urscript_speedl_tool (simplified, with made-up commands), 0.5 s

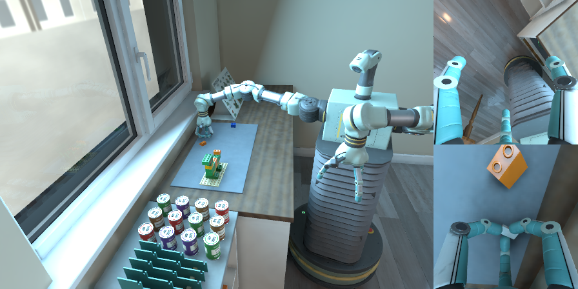R -128 830 1488, 0 100 -1, -80 1 61, 15, tips 0 -15 131, 14 7 132, -15 7 132. L 396 601 713, 0 100 0, -90 0 45, 142, tips 0 82 147, 71 -41 147, -71 -41 147. Base. Camera 841, -4 51 86, 100 7 0

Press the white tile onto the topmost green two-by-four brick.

right: speedl(in_tool([-0.005, -0.015, -0.112, 0.00, 0.00, 0.08]), a=5)
right: rq_move(254)
right: set_thumb([0.000, -0.002, 0.002])
right: set_index([-0.002, 0.000, -0.001])
right: set_middle([0.000, 0.000, 0.000])
left: speedl(in_tool([0.000, 0.000, 0.000, 0.00, 0.00, 0.00]), a=5)
left: rq_move(0)
left: set_thumb([0.000, 0.000, 0.000])
left: set_index([0.000, 0.000, 0.000])
left: set_middle([0.000, 0.000, 0.000])
set_base([0.000, 0.000, 0.000])
